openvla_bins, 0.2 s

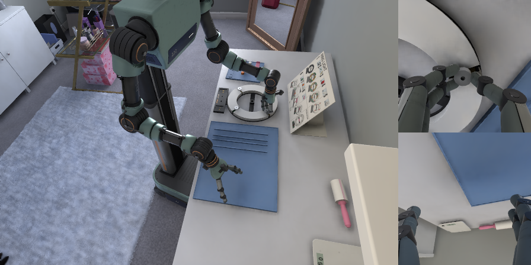R 140 227 1077, 55 70 45, 46 -71 54, 126, tips 0 -75 146, 12 74 147, -12 74 147. L 398 -131 1465, 8 63 77, 21 74 -63, 13, tips 0 15 145, 12 -15 146, -12 -15 146. Base. Camera 1121, -8 -63 -77

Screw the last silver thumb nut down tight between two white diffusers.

128 128 128 128 128 128 255 128 128 128 128 128 128 128 128 128 128 128 127 134 171 181 0 128 128 128 128 128 128 128 128 128 128 128 128
